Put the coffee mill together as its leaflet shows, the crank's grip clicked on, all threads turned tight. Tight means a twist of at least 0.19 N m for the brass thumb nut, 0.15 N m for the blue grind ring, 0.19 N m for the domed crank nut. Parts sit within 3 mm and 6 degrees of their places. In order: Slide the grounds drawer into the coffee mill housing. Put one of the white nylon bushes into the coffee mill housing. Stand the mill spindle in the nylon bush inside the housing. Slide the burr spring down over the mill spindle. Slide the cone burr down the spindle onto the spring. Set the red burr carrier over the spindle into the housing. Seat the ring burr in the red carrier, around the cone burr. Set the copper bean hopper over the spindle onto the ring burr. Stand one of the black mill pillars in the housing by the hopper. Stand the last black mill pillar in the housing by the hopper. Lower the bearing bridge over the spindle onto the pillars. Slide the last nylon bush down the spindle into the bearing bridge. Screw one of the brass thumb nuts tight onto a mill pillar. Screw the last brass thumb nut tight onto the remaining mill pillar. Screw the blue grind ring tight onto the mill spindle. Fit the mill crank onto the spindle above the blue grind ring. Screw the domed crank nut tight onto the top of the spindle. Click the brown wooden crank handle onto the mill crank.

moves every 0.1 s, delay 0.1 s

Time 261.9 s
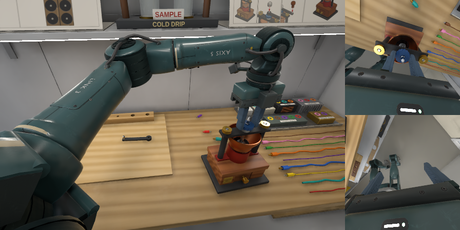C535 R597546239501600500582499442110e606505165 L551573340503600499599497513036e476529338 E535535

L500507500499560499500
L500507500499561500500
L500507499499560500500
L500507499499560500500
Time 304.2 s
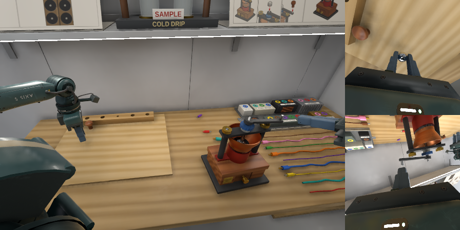C535 R585565336452537580414499449000e622550220 L414609368500600500550500414024e384541300 E535535

R493506513 L560478489500474500500
R494505511 L559477489499474500500
R495504508 L560477489499474500500
R497503506 L561478488500473500500
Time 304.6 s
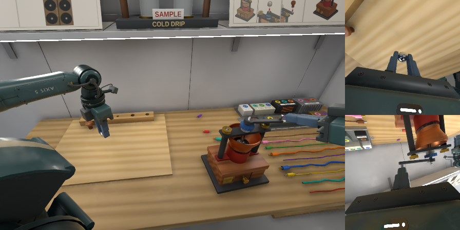C535 R581568342452537579414499449000e620552226 L443598362500600500581500441024e391542310 E535535

R498501503 L561478488500473500500e526498532
R499500501e500499501 L559478488500474499500e530494532
L560477489500474499500
L559477489500474500500
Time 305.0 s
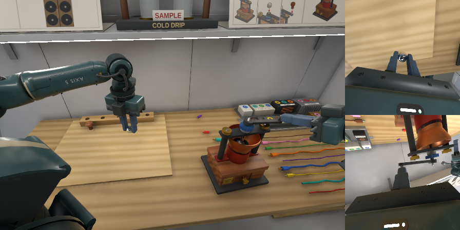C535 R580569344452537580414499449000e619552227 L466590357500600500596500472024e400542321 E535535

L560478488500473500500
L560478489500473500500
L560478489500474500500e551485524
L561477489500474500500
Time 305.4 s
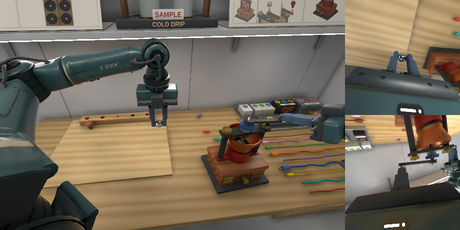C535 R580569344452537580414499449000e619552227 L491580352500600500600500510024e419538334 E535535

L560477488501473499500
L559478489501474499500
L560478489500474499500
L560478489500474500500
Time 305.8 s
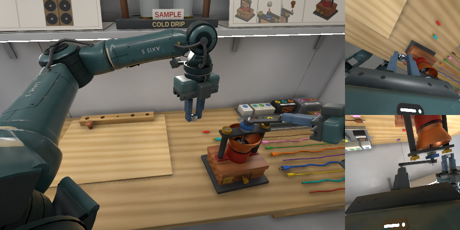C535 R580569344452537580414499449000e619552227 L517570347501600500588499547024e444531341 E535535

L558478489501475500500
L556479489501476499500
L545487491501480499500
L530497494500487499500
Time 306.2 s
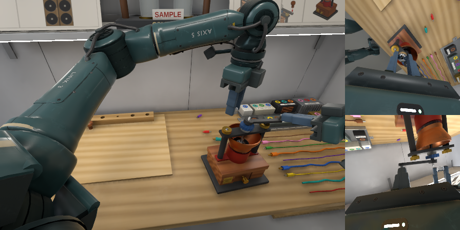C535 R580569344452537580414499449000e619552227 L542561342501600501565499576024e469524339 E535535

L515506498500493500500
L505510500
L501508500
L499504500
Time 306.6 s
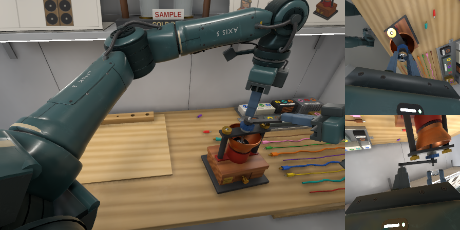C535 R580569344452537580414499449000e619552227 L551562340501600501554499584024e478523336 E535535

hold
hold
hold
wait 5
L500502501
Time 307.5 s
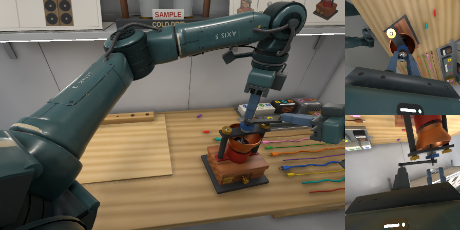C535 R580569344452537580414499449000e619552227 L551563340501600501555499584024e477524336 E535535

L501504501
L501505500
L501505500
L500504500
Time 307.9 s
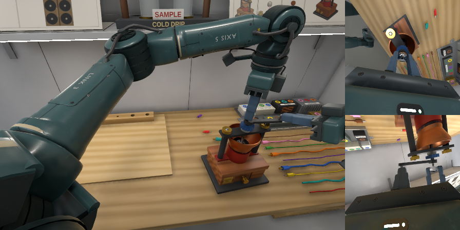C535 R580569344452537580414499449000e619552227 L551564340501600501555499584024e477524337 E535535

L500504500
L500504500
L500504500
hold
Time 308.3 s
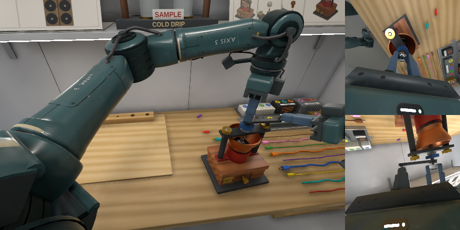C535 R580569344452537580414499449000e619552227 L551566340501600501555499584024e477525337 E535535

hold
L500501500500522500500
L500502500500543499500
L500502500499552499500
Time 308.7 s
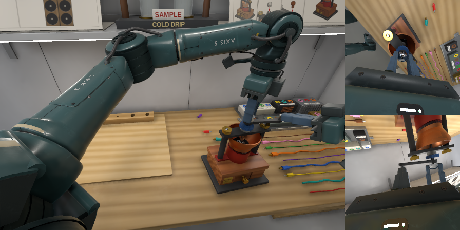C535 R580569344452537580414499449000e619552227 L551566340501600501571499570024e477526337 E535535

L500502500499552500500
L500502499500553500500
L500502499500553500500
L500502500499553500500
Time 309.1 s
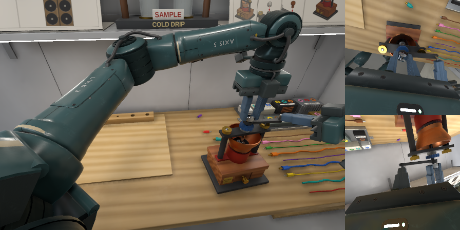C535 R580569344452537580414499449000e619552227 L551566340501600500600499500024e477527337 E535535

L500502500499553500500
L499502499499553500500
L499502499499553500500
L500502500499553500500
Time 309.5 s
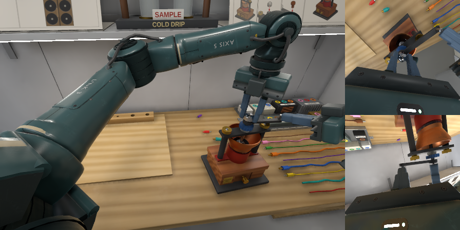C535 R580569344452537580414499449000e619552227 L551566340501600499571499430024e477529338 E535535

L500502500499552500500
L499502500499553500500
L499502500499553500500
L500502499500553500500
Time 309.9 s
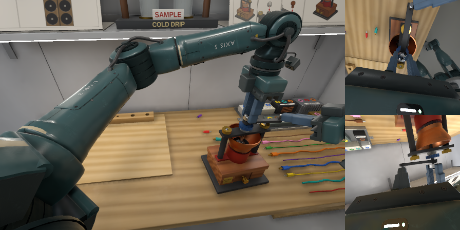C535 R580569344452537580414499449000e619552227 L551566340500600499502499400024e478530338 E535535

L500502499500554500500e500493499
L499502500499553501500e499489498
L499502500499553501500
L500502500499553500500
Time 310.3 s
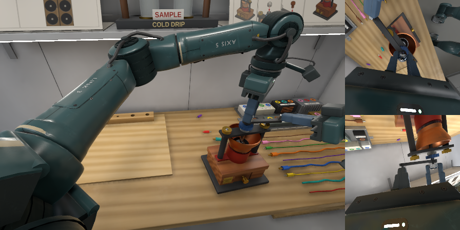C535 R580569344452537580414499449000e619552227 L551566340499600500431499428024e478528337 E535535

L500502500499553500500
L499502500499552501500
L499502500500553501500
L499502500499553501500
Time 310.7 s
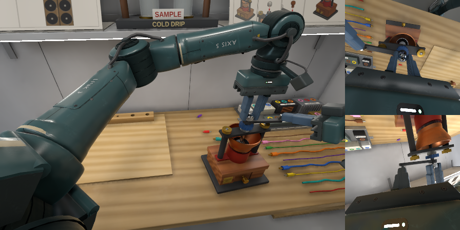C535 R580569344452537580414499449000e619552227 L551566340499600501400499498024e478528337 E535535

L499502500499552501500
L500502500500552501500
L500502500500553500500
L500502501500553500500
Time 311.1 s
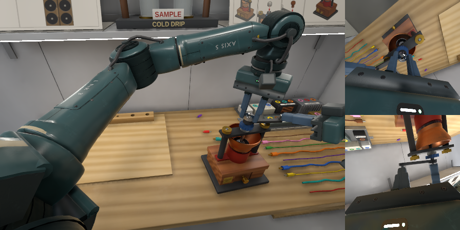C535 R580569344452537580414499449000e619552227 L551566340500600501428499569024e478530337 E535535

L500502501500549500500
L500502500500531501500
L500502500500512501500
hold
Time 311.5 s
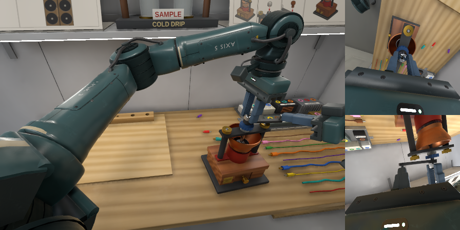C535 R580569344452537580414499449000e619552227 L551566340500600501476499597024e478531338 E535535

hold
L500500500500500500500
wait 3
L500501500500475501510
L499502500500450501509e498491499
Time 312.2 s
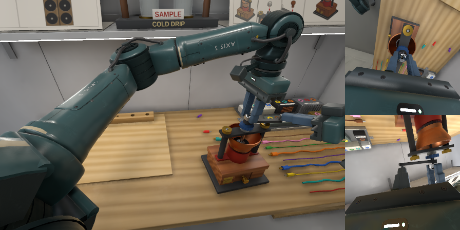C535 R580569344452537580414499449000e619552227 L551566340501600501477499597024e478531338 E535535

L499502500501441501500
L499502500501440501500
L499501501500440501500e500493498
L500499500500440500500
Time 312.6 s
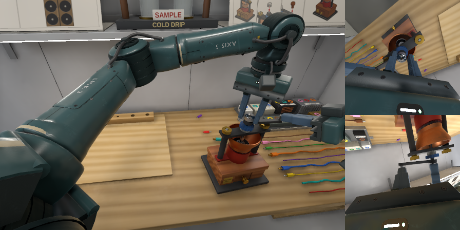C535 R580569344452537580414499449000e619552227 L551567340499600501414498552033e478528337 E535535

L500499500501440500500
L500500500501440500500
L500500500501440500500
L500500500500440500500
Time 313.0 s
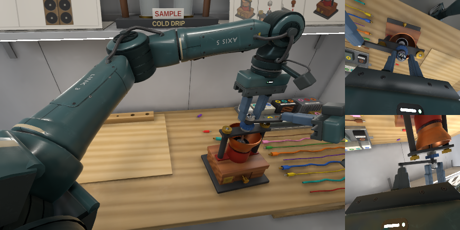C535 R580568344452537580414499449000e619551227 L551566340499600500406499467033e478525337 E535535

L500500500500440500500
L500499500500440500500
L500499499501440501500
L500500499501441501500
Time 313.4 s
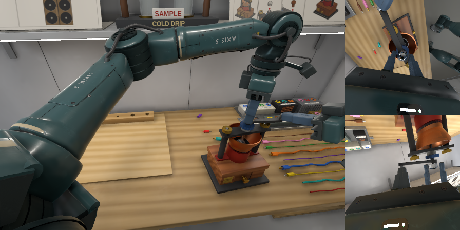C535 R580568344452537580414499449000e619551227 L551566340500600499467499406033e477524336 E535535

L501500500500440500500
L500500501500441500500
L500500501501440500500e498491499
L500500500501440501500
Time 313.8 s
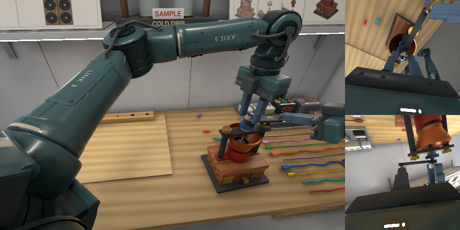C535 R580569344452537580414499449000e619551227 L551566340500600498551498414033e477522336 E535535

L500499500500440500500
L500500500500440500500
L500500500501440501500
L500500500501441501500
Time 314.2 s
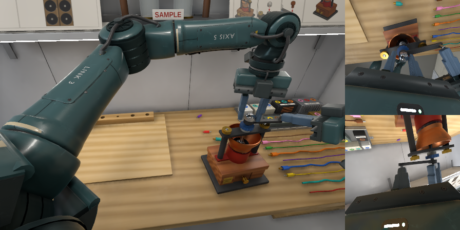C535 R580569344452537580414499449000e619552227 L551566340502600499599498486033e476519336 E535535

L500500500500441500500
L500499500500440500500e500490496
L500500500500441501500
L500500500501444500500
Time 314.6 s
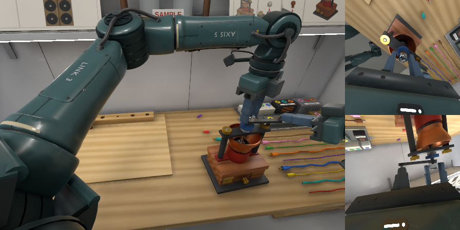C535 R580569344452537580414499449000e619552227 L551566340501600500574499568033e476516334 E535535

L500500500501466500500
L500499500500487500500
hold
hold
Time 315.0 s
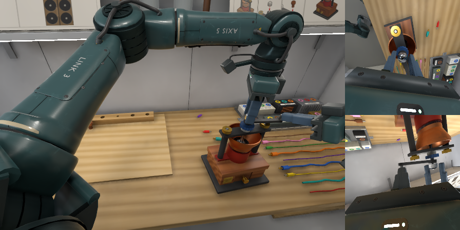C535 R580569344452537580414499449000e619551227 L551566340501600501528498596033e476513333 E535535

L500501500500524500467
L500501500500546500500
L500500500499555500500
L500500500499554500500
